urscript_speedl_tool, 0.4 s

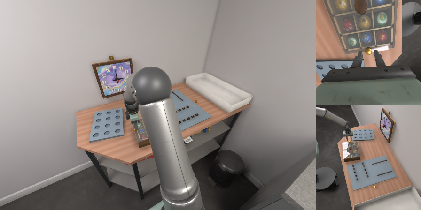R -143 588 535, 1 100 1, 30 1 -95, 36. Camera 704, 0 62 78, 100 0 0

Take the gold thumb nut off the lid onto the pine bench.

speedl(in_tool([-0.009, 0.002, 0.059, -0.01, 0.00, 0.02]), a=5)
rq_move(172)
